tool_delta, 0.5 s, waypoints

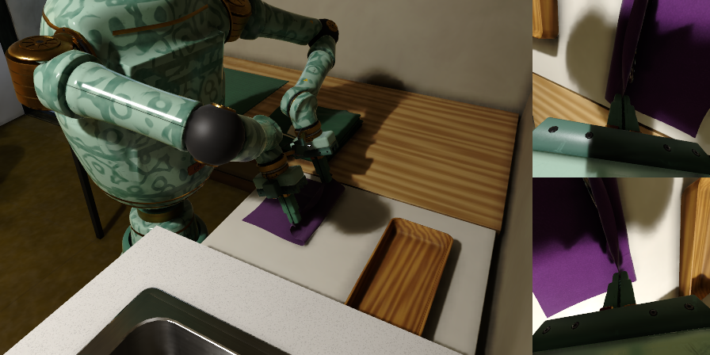R 69 632 765, 37 90 -23, 78 -44 -46, 2. L 161 633 930, 37 91 -21, -78 42 47, 2. Base. Camera 1455, 0 56 83, 100 0 0

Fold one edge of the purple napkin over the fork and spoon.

R500467503488500500514 L500533503513500500512 B500500500
